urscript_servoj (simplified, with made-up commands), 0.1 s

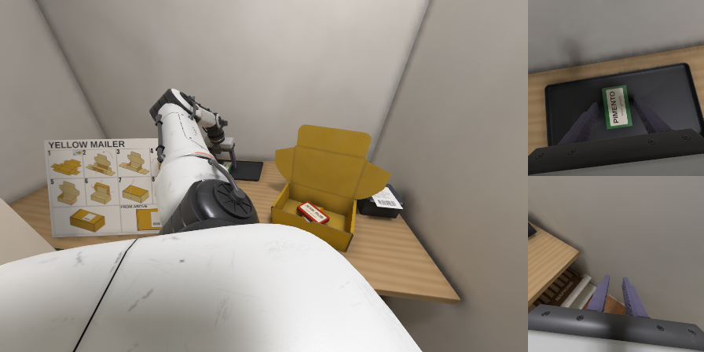R joints 127 16 -109 129 -106 71 -69, 425 -12 1002, 62 10 -78, 12 -99 -3, 30. L joints 51 114 -103 47 140 -51 -8, 36 889 872, 10 29 -95, 95 -32 0, 82. Torso joints 325. Base. Head 80 33. Camera 86 88 1314, 15 83 -54, 98 -18 0
right: servoj([2.2238, 0.2831, -1.9036, 2.2446, -1.8466, 1.2313, -1.2122])
right: rq_move(195)
left: servoj([0.8829, 1.9858, -1.7908, 0.8226, 2.4521, -0.8859, -0.1383])
left: rq_move(92)
set_torso([0.325])
set_base([0.000, 0.000, 0.0000])
set_head([1.3892, 0.5754])

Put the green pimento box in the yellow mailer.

left: servoj([0.8822, 1.9864, -1.7901, 0.8235, 2.4516, -0.8857, -0.1378])
left: rq_move(171)
set_base([0.000, 0.000, -0.0003])
